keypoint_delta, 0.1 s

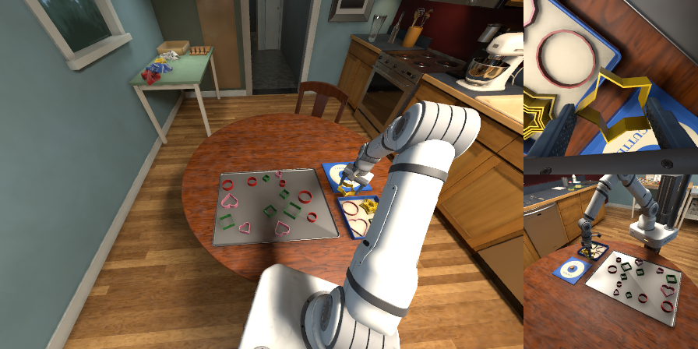R 425 678 514, 0 100 0, -73 0 69, 71. Base. Camera 1517, 0 75 66, 100 0 0

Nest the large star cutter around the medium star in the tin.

R552505471494501501506501500 B500500500
